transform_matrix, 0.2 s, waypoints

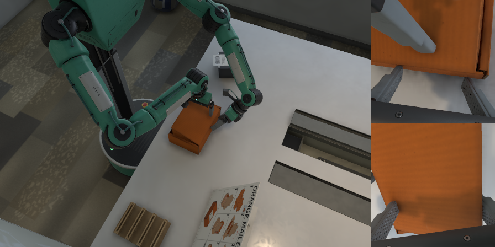R 508 -50 94, 5 1 -100, -100 -3 -5, 110. L 604 -49 48, -50 -41 -77, -3 89 -45, 90. Base. Camera 843 -704 1218, -27 43 -86, 87 49 -3
right matrix: 0.031 -0.998 0.052 0.508 -0.999 -0.030 0.009 -0.050 -0.008 -0.052 -0.999 0.094; gripper: 0.110
left matrix: -0.866 -0.027 -0.499 0.604 0.205 0.891 -0.405 -0.049 0.455 -0.454 -0.766 0.048; gripper: 0.090
base: 0.000 0.000 0.000

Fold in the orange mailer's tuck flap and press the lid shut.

right matrix: 0.031 -0.998 0.051 0.507 -0.999 -0.030 0.010 -0.052 -0.008 -0.051 -0.999 0.091
left matrix: -0.866 -0.039 -0.498 0.603 0.197 0.890 -0.412 -0.050 0.459 -0.455 -0.763 0.047; gripper: 0.091
base: 0.000 0.000 0.001
